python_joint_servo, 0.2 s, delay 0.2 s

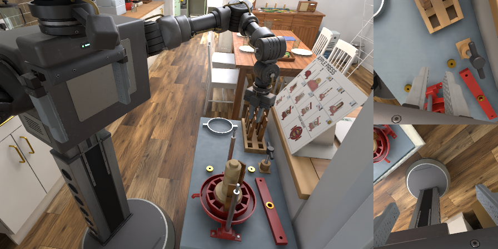R joints 143 31 -89 126 -84 53 -172, 341 -183 1316, 0 0 -100, 0 -100 0, 110. L joints 109 60 -121 109 -73 4 33, 460 438 991, 1 -1 -100, 97 -24 1, 22. Torso joints 801. Base. Camera 607 -345 1502, -42 68 -60, 85 53 1
right.servo_j([2.498, 0.536, -1.557, 2.191, -1.465, 0.928, -2.996])
right.gripper.move(0.110)
left.servo_j([1.905, 1.045, -2.117, 1.902, -1.268, 0.074, 0.580])
left.gripper.move(0.022)
torso.move(0.801)
base.move(0.000, 0.000, 0.000)

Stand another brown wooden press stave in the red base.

right.servo_j([2.497, 0.537, -1.559, 2.190, -1.466, 0.927, -3.000])
left.servo_j([1.837, 1.206, -2.117, 1.696, -1.262, 0.052, 0.821])
